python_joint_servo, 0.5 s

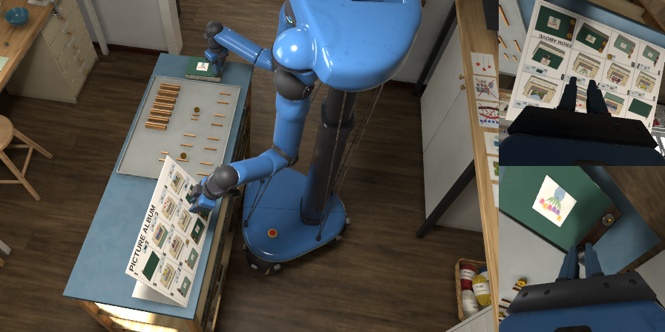R joints 25 -4 107 0 -104 -159, 380 -354 58, 0 0 -100, -72 -70 0, 16. L joints 49 -6 133 23 -106 -39, 371 423 210, 50 0 -87, 0 100 0, 22. Torso joints 802. Base. Camera 155 1089 1510, 3 -54 -84, -100 -6 1
right.servo_j([0.430, -0.063, 1.875, -0.003, -1.816, -2.774])
right.gripper.move(0.016)
left.servo_j([0.856, -0.104, 2.325, 0.401, -1.842, -0.676])
left.gripper.move(0.022)
torso.move(0.802)
base.move(0.000, 0.000, 0.000)

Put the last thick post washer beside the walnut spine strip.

right.servo_j([0.430, -0.065, 1.858, -0.003, -1.797, -2.774])
right.gripper.move(0.032)
